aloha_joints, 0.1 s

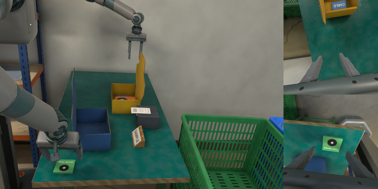R joints 36 82 -98 120 -110 22 -48, 266 -364 54, 5 45 -89, -99 12 0, 108. L joints 88 51 -111 76 94 -68 -69, 665 449 205, 0 0 -100, -100 7 0, 60. Torso joints 900. Base. Camera 358 -1138 695, 21 88 -43, 98 -19 9
[1.529, 0.882, -1.932, 1.325, 1.644, -1.182, -1.206, 0.47, 0.626, 1.436, -1.713, 2.094, -1.927, 0.392, -0.832, 0.84, 0.900, 0.000, 0.000, 0.000]

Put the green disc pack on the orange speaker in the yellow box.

[1.529, 0.882, -1.932, 1.324, 1.644, -1.183, -1.206, 0.47, 0.597, 1.395, -1.728, 2.023, -1.908, 0.345, -0.873, 0.84, 0.900, 0.000, 0.000, 0.000]
